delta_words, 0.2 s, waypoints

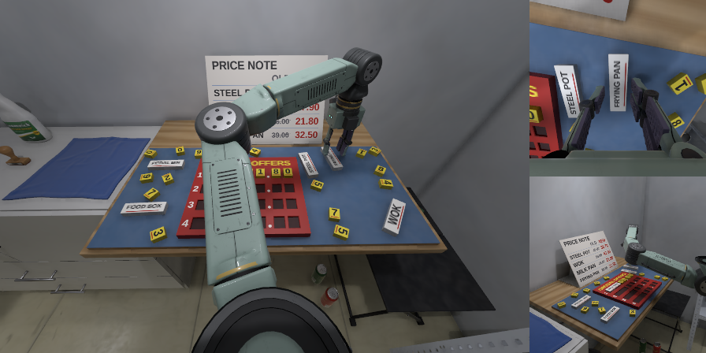R 226 400 514, 0 100 0, 98 0 18, 42. Base. Head 4 46. Camera 460, 0 72 70, 100 0 0

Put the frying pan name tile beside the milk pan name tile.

R right 1 down 5 away 1 tipaway 0 B500500500
